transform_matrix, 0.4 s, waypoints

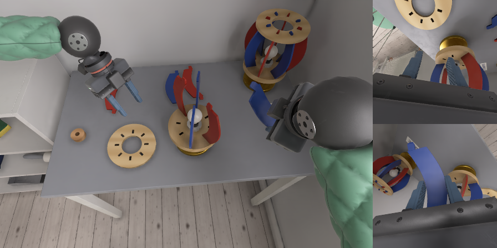R 735 -40 304, 45 20 -87, -89 -2 -46, 40. L 632 323 200, -1 -47 -89, 99 -11 4, 50. Base. Camera 425 -6 697, 42 28 -86, 55 -84 0
right matrix: 0.108 -0.887 0.448 0.735 -0.979 -0.015 0.205 -0.040 -0.175 -0.461 -0.870 0.304; gripper: 0.040
left matrix: 0.112 0.994 -0.013 0.632 0.879 -0.106 -0.465 0.323 -0.463 0.040 -0.885 0.200; gripper: 0.050
base: 0.000 0.000 0.000

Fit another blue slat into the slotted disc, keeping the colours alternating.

right matrix: -0.167 -0.822 0.545 0.703 -0.857 0.395 0.332 0.091 -0.488 -0.411 -0.770 0.364; gripper: 0.034
left matrix: 0.374 0.927 -0.010 0.656 0.878 -0.357 -0.319 0.389 -0.300 0.110 -0.948 0.174
